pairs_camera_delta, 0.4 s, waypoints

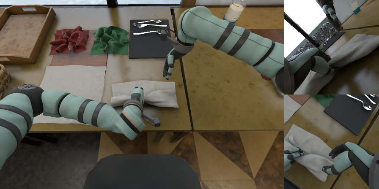R 96 -74 540, -23 93 29, 0 -30 95, 36, tips 13 15 104, 18 63 105, 4 64 105. L -5 16 578, 10 18 98, 1 98 -18, 0, tips 12 -31 105, 18 -42 106, 4 -42 106. Base. Head 0 52. Camera 542, 0 -46 -89

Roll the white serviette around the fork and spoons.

R: position x=+1 y=+3 z=-1 rotation rx=+3.2 ry=-0.4 rz=+0.3 grip=+4 thumb thumb_x=+0 thumb_y=-3 thumb_z=+0 index index_x=+0 index_y=+3 index_z=+0 middle middle_x=+0 middle_y=+3 middle_z=+0 | L: position x=+0 y=+0 z=+0 thumb thumb_x=+1 thumb_y=-7 thumb_z=-2 index index_x=-1 index_y=+5 index_z=-2 middle middle_x=+0 middle_y=+2 middle_z=-1 | base forward=+0 left=+0 turn_left=+0.0
